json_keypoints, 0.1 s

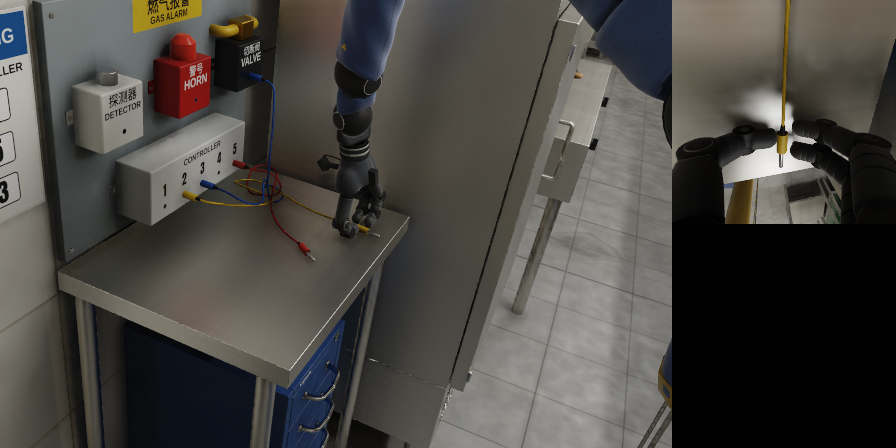R -46 -878 6, -19 6 -98, -93 -33 16, 15, tips 0 -20 159, 15 18 160, -15 18 160. Base. Camera 818 -37 701, -60 -63 -50, -77 62 13
{"arm": {"points": [-22.1, -885.6, 123.2, -29.1, -872.4, 2.8, -61.9, -883.9, 8.6], "thumb": [0.0, -19.5, 158.6], "index": [15.2, 18.2, 159.9], "middle": [-15.2, 18.4, 159.7]}, "base": [0.0, 0.0, 0.000]}

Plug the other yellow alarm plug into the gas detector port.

{"arm": {"points": [-20.8, -887.8, 123.7, -31.9, -876.0, 4.1, -56.7, -884.7, 8.5], "thumb": [0.0, -14.6, 158.6], "index": [15.2, 13.2, 159.9], "middle": [-15.2, 14.4, 159.7]}, "base": [0.0, 0.1, 0.000]}
